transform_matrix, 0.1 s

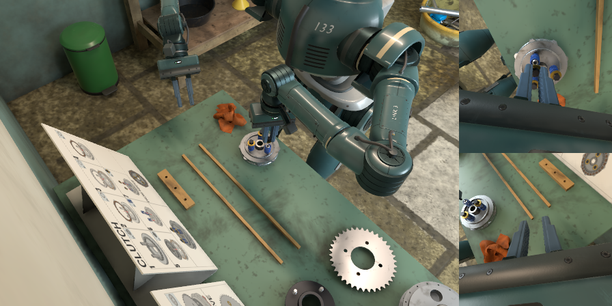R 418 -129 121, 33 68 -65, 90 -44 -1, 22. L 302 90 84, 1 -1 -100, 86 -50 1, 11. Base. Camera 788 506 889, -37 -45 -81, -77 64 0
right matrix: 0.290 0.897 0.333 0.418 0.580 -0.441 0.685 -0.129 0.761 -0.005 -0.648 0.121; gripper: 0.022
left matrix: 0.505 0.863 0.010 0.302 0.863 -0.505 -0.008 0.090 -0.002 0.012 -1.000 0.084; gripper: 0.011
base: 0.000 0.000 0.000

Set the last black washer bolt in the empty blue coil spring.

left matrix: 0.505 0.863 0.007 0.303 0.863 -0.505 0.001 0.092 0.004 0.005 -1.000 0.075; gripper: 0.000
